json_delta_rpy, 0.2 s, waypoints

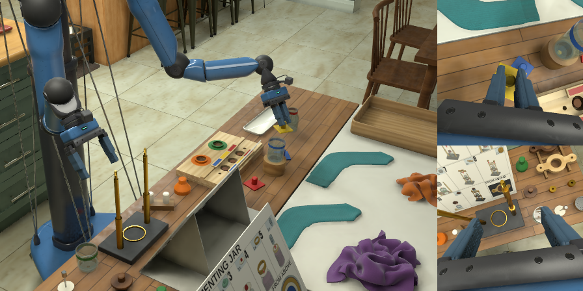R 404 -395 275, 60 -8 -80, -13 -99 0, 94. L 631 375 117, 58 -26 -77, -41 -91 -1, 19. Base. Camera 1251 -1352 1133, -39 75 -53, 88 48 4

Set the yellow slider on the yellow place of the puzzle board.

{"left": {"position": {"x": -17.1, "y": -18.7, "z": 0.0}, "rotation": {"roll": -0.2, "pitch": 0.0, "yaw": -9.0}, "grip": 0.14}, "base": {"forward": 0.1, "left": 0.1, "turn_left": 0.0}}
